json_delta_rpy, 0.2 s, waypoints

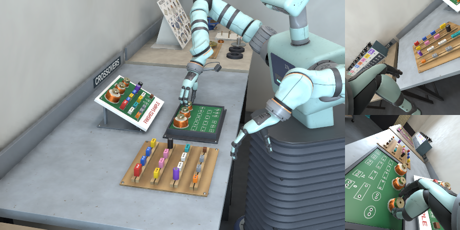R 466 -97 903, 0 -1 -100, 77 64 0, 29, tips 13 18 104, 18 60 105, 3 60 105. L 475 470 994, 0 0 -100, -100 1 0, 81, tips 13 10 103, 18 -89 104, 3 -90 105. Base. Camera 932 1358 1538, -24 -88 -41, -97 26 1

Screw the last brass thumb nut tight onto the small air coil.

{"right": {"position": {"x": 1.6, "y": -0.1, "z": 0.7}, "rotation": {"roll": 0.4, "pitch": 0.3, "yaw": 8.0}, "thumb": {"thumb_x": 0.1, "thumb_y": 0.1, "thumb_z": 0.0}, "index": {"index_x": -0.1, "index_y": -0.8, "index_z": 0.0}, "middle": {"middle_x": 0.0, "middle_y": -0.4, "middle_z": -0.1}}, "left": {"position": {"x": 0.0, "y": 0.4, "z": -0.2}}}
